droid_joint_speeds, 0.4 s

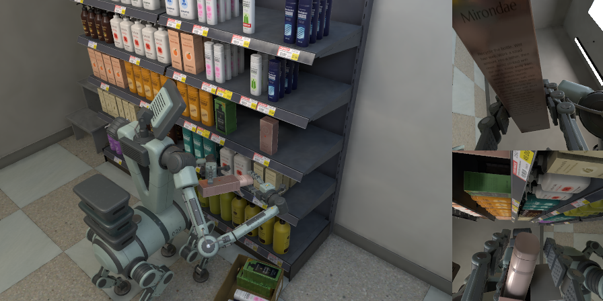R joints -31 41 47 106 -46 92 22, 349 -362 721, 34 93 -14, -18 -8 -98, 56. L joints 30 2 -67 100 -59 61 19, 179 -270 747, -72 -67 18, 17 8 98, 43. Torso joints 150. Camera -718 -1210 1856, 60 56 -58, 66 -75 -4

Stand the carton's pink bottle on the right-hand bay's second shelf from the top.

[-0.19, -0.17, 0.18, 0.24, 0.02, 0.03, 0.05, 0.74, 0.00, 0.00, 0.00, 0.00, 0.00, 0.00, 0.00, 0.71, 0.000]
